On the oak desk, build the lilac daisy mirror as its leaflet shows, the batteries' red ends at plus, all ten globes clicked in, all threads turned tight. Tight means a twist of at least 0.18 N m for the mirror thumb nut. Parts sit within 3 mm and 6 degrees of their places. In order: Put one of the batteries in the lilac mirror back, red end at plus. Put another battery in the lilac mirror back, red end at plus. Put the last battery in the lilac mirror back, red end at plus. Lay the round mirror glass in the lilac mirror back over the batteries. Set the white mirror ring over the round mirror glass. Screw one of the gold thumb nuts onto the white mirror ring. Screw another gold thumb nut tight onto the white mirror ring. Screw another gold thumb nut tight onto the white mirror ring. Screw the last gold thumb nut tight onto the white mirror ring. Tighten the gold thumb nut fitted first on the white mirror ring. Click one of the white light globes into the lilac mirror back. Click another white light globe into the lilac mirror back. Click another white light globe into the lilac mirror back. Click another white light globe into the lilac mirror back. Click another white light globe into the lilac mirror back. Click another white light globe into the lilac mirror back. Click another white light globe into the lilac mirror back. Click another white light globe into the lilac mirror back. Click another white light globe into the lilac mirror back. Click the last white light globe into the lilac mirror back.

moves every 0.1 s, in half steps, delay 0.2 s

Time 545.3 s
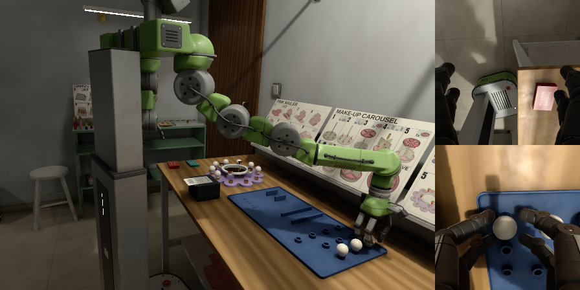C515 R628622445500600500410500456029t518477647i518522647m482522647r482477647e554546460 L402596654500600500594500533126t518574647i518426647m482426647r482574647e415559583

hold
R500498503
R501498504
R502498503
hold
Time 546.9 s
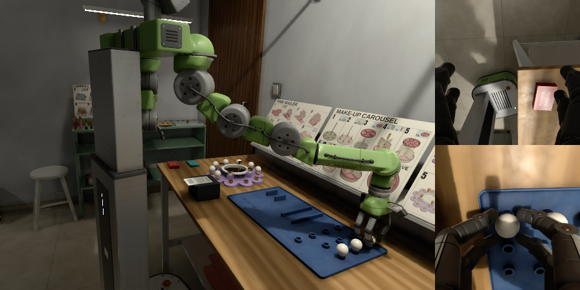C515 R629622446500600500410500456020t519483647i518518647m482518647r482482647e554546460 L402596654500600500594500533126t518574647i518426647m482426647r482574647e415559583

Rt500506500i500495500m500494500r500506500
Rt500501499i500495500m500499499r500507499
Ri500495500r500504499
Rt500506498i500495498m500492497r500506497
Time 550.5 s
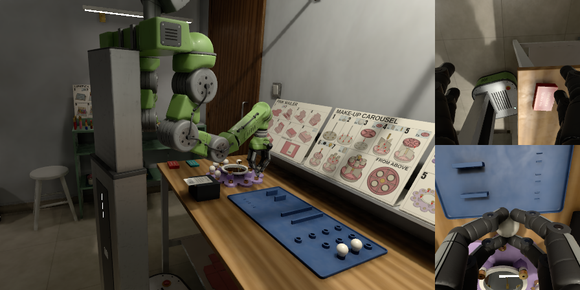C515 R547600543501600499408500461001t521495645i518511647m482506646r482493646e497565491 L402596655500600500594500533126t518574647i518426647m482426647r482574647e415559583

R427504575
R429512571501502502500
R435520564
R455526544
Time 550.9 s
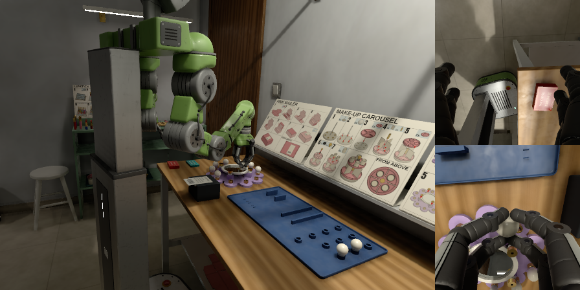C515 R532600559501600499408500461001t521495645i518511647m482506646r482493646e495566498 L402596655500600500594500533126t518574647i518426647m482426647r482574647e415559583

R474528525
R490520510
R495508504
R499502498
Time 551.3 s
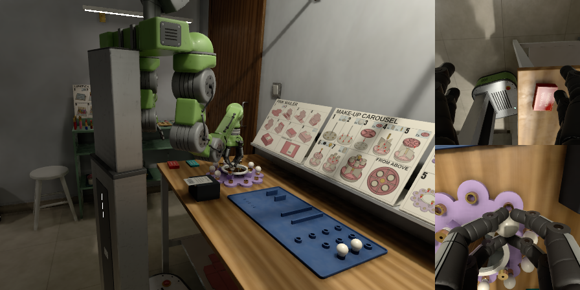C515 R522606570500600499408500462000t521495645i518511647m482506646r482493646e493570504 L402596655500600500594500533126t518574647i518426647m482426647r482574647e415559583

hold
hold
hold
hold
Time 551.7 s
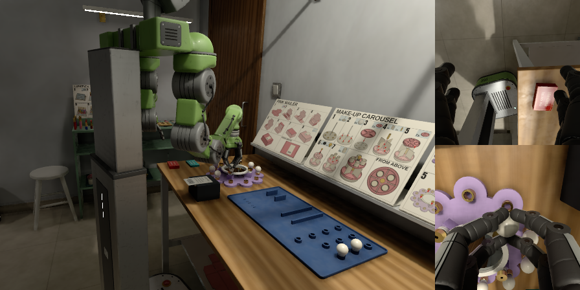C515 R521607570500600500408500462000t521495645i518511647m482506646r482493646e493571504 L402596655500600500594500533126t518574647i518426647m482426647r482574647e415559583

hold
R504500495
hold
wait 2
R498514497
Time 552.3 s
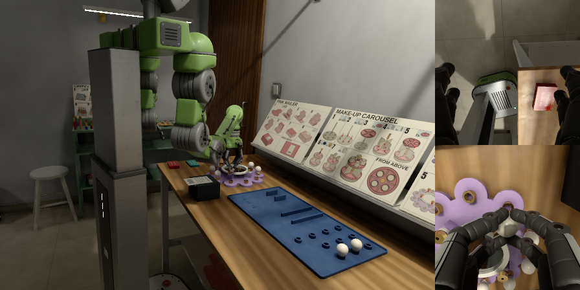C515 R522607570500600500408500462000t521495645i518511647m482506646r482493646e493571504 L402596655500600500594500533126t518574647i518426647m482426647r482574647e415559583

R498532497e497516492
R498544497e494516489
R498544497e493512488
R498534497e496512491
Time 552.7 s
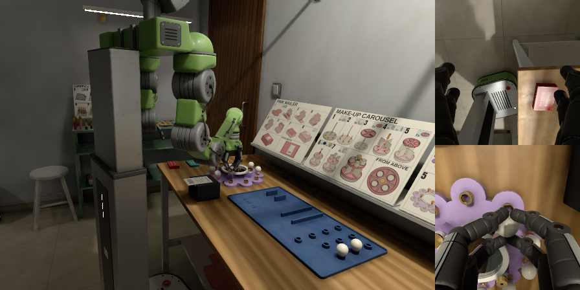C515 R522611570500600500408500462000t521495645i518511647m482506646r482493646e493573503 L402596655500600500594500533126t518574647i518426647m482426647r482574647e415559583

R499522498e499512496
R500510497
hold
hold
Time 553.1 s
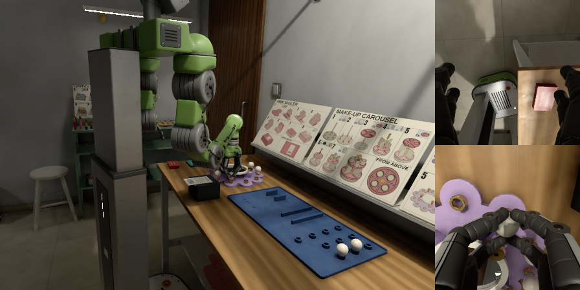C515 R521618570500600499408500462000t521495645i518511647m482506646r482493646e492575502 L402596655500600500594500534126t518574647i518426647m482426647r482574647e415560583

hold
R500508497
R500516497
R502520499
R500524497
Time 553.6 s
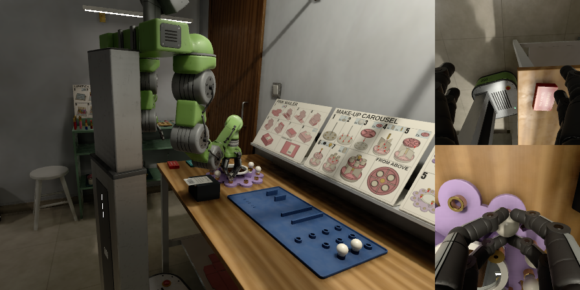C515 R521619570500600500408500462000t521495645i518511647m482506646r482493646e492576501 L402596655500600500594500534126t518574647i518426647m482426647r482574647e415560583

R499524496500500500500
hold
R499514496
R499508496
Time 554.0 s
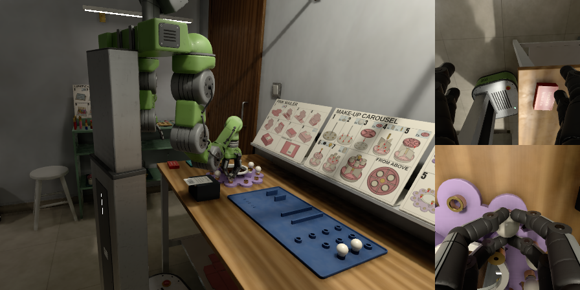C515 R521620570501600501408501462000t521495645i518512646m482506645r482493646e492577502 L402596654500600500594500533126t518574647i518426647m482426647r482574647e415560583

R499500496
R499494496
hold
R499494496
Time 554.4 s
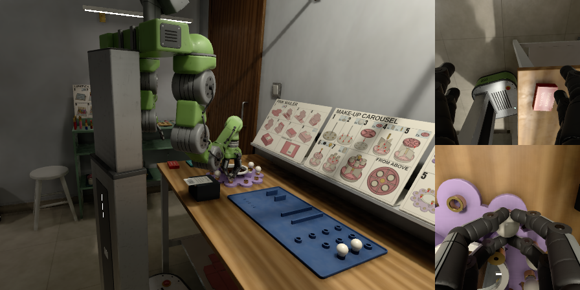C515 R521620570500600500408500462000t521495645i518512646m482506645r482493646e492577501 L402596655500600500594500534126t518574647i518426647m482426647r482574647e415560583

hold
hold
Rt498510495i500481491m500485492r500517491
Rt498504497i500488494m500492495r500510494
R500478497t498492501i500500499m500505500r500496499
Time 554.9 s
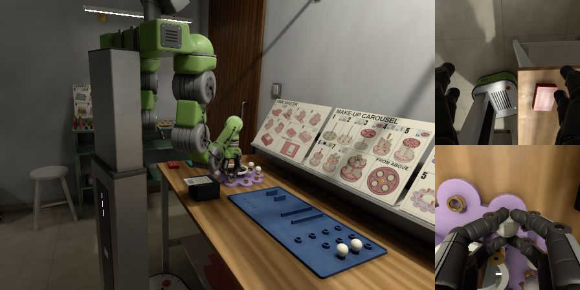C515 R521620570500600500408500462000t521495645i518512646m482506645r482493646e492577501 L402596655500600500594500534126t518574647i518426647m482426647r482574647e415560583

R502460493t498484501i500509500m500515501r500486500
R518442477t498483502i500512501m500517502r500485501
R535444456t498489501e506460481 Le500502503
R553462435t499496501i500505501m500505501r500495501
R565480421498498501500m500501500r500499500
